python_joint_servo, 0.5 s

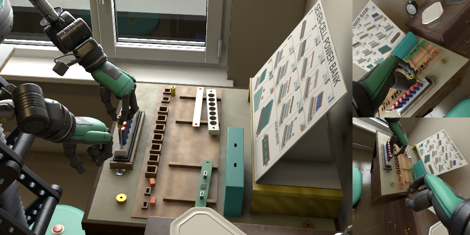R joints 83 96 -86 124 106 -51 -33, 378 -302 1022, 1 -1 -100, 61 79 0, 22, tips 15 29 124, 24 66 126, 6 65 126, -10 40 66, -21 39 60. L joints 30 11 -56 118 4 -97 45, 385 -58 950, 0 0 -100, -97 25 0, 5, tips 15 -38 125, 24 -56 126, 6 -58 125, -10 -42 56, -22 -42 51. Torso joints 326. Base. Camera 626 -1024 1714, -8 79 -61, 99 11 0
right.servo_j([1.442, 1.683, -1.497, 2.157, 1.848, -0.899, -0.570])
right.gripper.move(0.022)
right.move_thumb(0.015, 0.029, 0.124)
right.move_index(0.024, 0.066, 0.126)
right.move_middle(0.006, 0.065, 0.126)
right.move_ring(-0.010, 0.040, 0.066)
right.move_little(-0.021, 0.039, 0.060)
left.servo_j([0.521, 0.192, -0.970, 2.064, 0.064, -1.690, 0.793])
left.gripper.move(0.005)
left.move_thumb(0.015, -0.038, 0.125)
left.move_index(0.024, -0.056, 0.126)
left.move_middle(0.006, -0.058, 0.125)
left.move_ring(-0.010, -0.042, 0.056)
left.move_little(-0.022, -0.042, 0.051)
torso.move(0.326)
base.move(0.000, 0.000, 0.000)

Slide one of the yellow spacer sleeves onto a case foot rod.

right.move_thumb(0.015, 0.028, 0.124)
right.move_middle(0.006, 0.065, 0.125)
left.servo_j([0.505, 0.207, -0.982, 2.069, 0.041, -1.659, 0.803])
left.gripper.move(0.000)
left.move_thumb(0.017, -0.047, 0.122)
left.move_index(0.022, -0.050, 0.124)
left.move_middle(0.006, -0.054, 0.124)
left.move_ring(-0.011, -0.042, 0.056)
left.move_little(-0.021, -0.042, 0.051)
